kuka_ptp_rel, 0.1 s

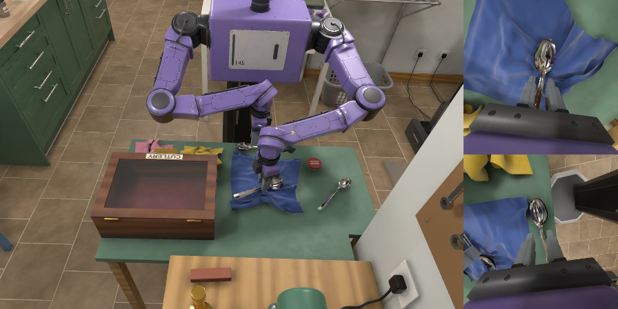R joints 62 19 88 124 -75 -122 57, 263 8 68, 0 -5 -100, -100 1 0, 25. L joints 71 25 89 96 -78 -99 31, 456 33 39, 0 0 -100, 95 30 0, 23. Torso joints 833. Base. Camera 1150 -117 931, -68 3 -73, 0 100 4

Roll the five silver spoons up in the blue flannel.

R: PTP_REL {A1 -0.12, A2 1.44, A3 0.97, A4 0.83, A5 0.51, A6 -0.30, A7 -0.75}
R: GRIP(29.1)
L: PTP_REL {A1 -0.26, A2 -0.19, A3 -0.15, A4 -0.35, A5 -0.39, A6 0.36, A7 -0.23}
